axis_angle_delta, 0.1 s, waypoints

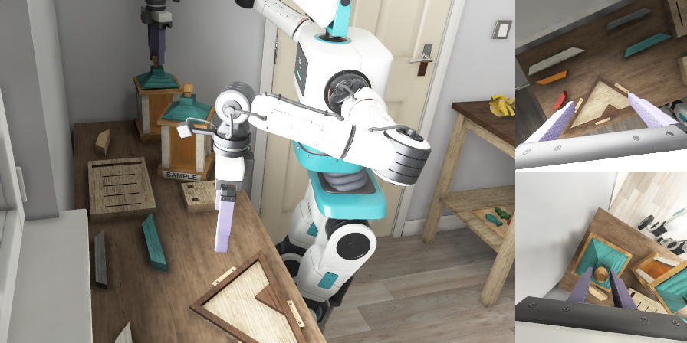R 583 -384 284, 0 0 -100, -59 81 0, 40. L 346 499 235, 6 0 -100, 2 -100 0, 128. Base. Camera 357 1299 816, -8 -87 -49, -100 5 8

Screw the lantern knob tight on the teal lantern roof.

right position: 0.1 0.0 0.0; rotation: 0.00 0.00 1.00 47.5
left position: 0.1 0.0 0.0; rotation: -0.01 -0.15 -0.99 0.1
base: 0.0 0.0 0.0
